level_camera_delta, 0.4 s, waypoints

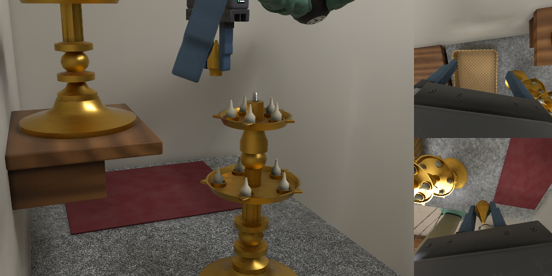R 17 102 851, 0 100 0, -69 -1 72, 31. L -14 50 410, -33 93 -13, -2 13 99, 110. Base. Camera 1205, 0 27 96, 100 0 0

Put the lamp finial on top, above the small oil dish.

R528469408499463500490 L501500500500500500500 B500501500
